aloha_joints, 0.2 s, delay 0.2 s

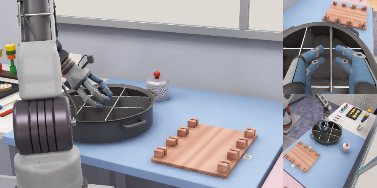R joints -23 35 108 131 -66 50, 773 33 109, 7 -72 -69, -100 -10 1, 30, tips 19 -23 146, 18 23 147, -18 23 146, -18 -23 146. Torso joints 447. Base. Camera -631 -463 656, 91 24 -34, 24 -97 -3
[-0.410, 0.616, 1.879, 2.286, -1.143, 0.880, 0.24, 0.019, -0.023, 0.146, 0.018, 0.023, 0.147, -0.018, 0.023, 0.146, -0.018, -0.023, 0.146, 0.447, 0.000, 0.000, 0.000]

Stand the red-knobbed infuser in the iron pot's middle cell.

[-0.371, 0.505, 1.997, 2.059, -0.925, 0.917, 0.29, 0.019, -0.027, 0.146, 0.018, 0.026, 0.147, -0.018, 0.026, 0.147, -0.018, -0.026, 0.146, 0.447, 0.000, 0.000, 0.000]
